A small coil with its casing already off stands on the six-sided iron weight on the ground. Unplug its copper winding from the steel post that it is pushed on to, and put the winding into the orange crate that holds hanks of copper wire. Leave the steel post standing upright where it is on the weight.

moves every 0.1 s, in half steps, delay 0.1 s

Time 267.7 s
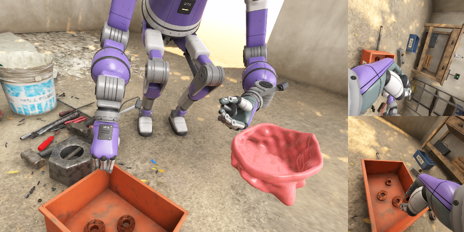C532 R472608347495600503515504401000t517533623i518551622m506546560r489543556e452540440 L540550354415461466505428569004t514467623i517441624m507455563r489457556e595538461

hold
R500504500
R500530500
R500558500
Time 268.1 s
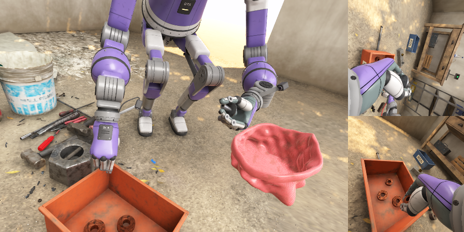C532 R471609347495600503515504401000t516533623i518551622m506546560r489543556e452540440 L540550354415461466505428569004t514467623i517441624m507455563r489457556e595538461

R500584500e499504468
R500600500e504506457
R497604499
R500602500500500500500
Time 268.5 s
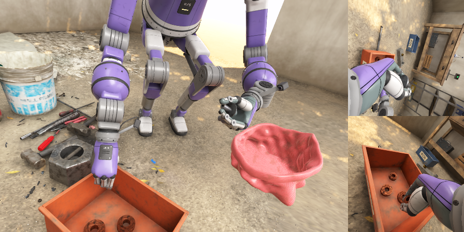C532 R471628347494600503515504401000t516533623i518551622m506546560r489543556e453541433 L540550354415461466505428569004t514467623i517441624m507455563r489457556e595538461

R503590501
R500578500
R500560500
R501544502
